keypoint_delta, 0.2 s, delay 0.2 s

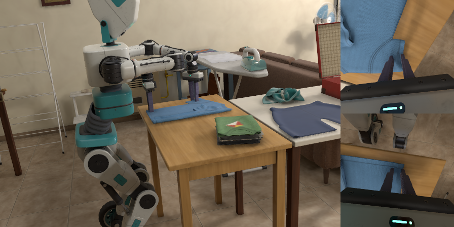R -163 568 1846, 1 100 0, -24 0 97, 22. L 96 568 1978, 0 100 0, -72 0 70, 24. Base. Camera 582, -3 31 95, 100 9 0

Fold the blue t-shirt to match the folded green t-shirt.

R502502496495500512502500485 L503503496510500491490500510 B500500500
